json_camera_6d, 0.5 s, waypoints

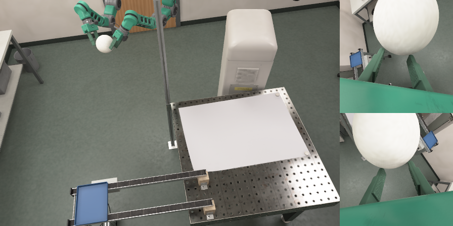R -498 -471 1829, 34 90 26, -35 38 -85, 55. L -380 -439 1795, -57 64 52, 36 -38 86, 55. Base. Camera 1828, -6 -58 -81
{"right": {"position": [-0.498, -0.471, 1.829], "rotation": [0.871, -0.199, -0.449, -0.353, 0.382, -0.854], "gripper": 0.055}, "left": {"position": [-0.380, -0.439, 1.795], "rotation": [-0.738, -0.675, 0.012, 0.358, -0.375, 0.855], "gripper": 0.055}, "base": [0.000, 0.000, 0.000]}

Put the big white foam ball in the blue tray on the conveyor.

{"right": {"position": [-0.496, -0.471, 1.829], "rotation": [0.868, -0.203, -0.453, -0.356, 0.381, -0.853], "gripper": 0.055}, "left": {"position": [-0.383, -0.440, 1.797], "rotation": [-0.734, -0.679, 0.010, 0.358, -0.375, 0.855], "gripper": 0.055}, "base": [0.017, -0.006, 0.011]}
